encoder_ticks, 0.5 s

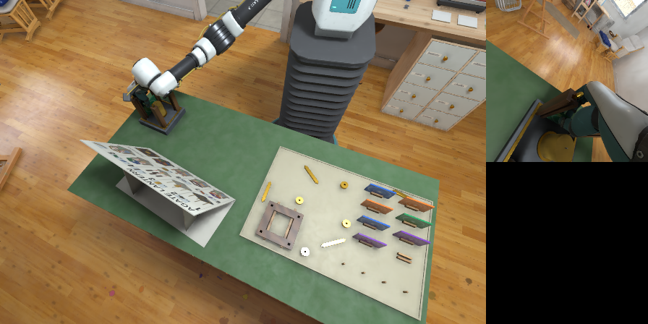R joints 28 47 59 5 -91 80, 379 -702 80, -4 4 -100, -26 -97 -3, 0, tips 15 38 124, 25 53 126, 6 53 125, -10 43 56, -22 42 51. Torso joints 352. Base. Camera 944 -130 823, -45 -14 -88, -22 97 -4
2368,2578,2715,2106,1018,2962,0,15,38,124,25,53,126,6,53,125,-10,43,56,-22,42,51,352,0,0,2048

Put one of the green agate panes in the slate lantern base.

2368,2578,2714,2107,1018,2962,15,15,31,125,24,62,126,6,61,126,-9,39,59,-21,39,54,352,0,0,2048
